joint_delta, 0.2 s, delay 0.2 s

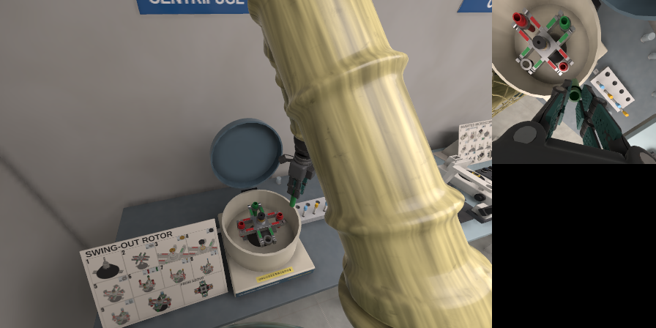R joints 141 -10 -26 123 -131 33 -89, 593 -368 303, 1 0 -100, 50 -87 0, 19. Torso joints 774. Base. Camera 132 -25 855, 75 -23 -62, -29 -96 0

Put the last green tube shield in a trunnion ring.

R547473602590538429529481
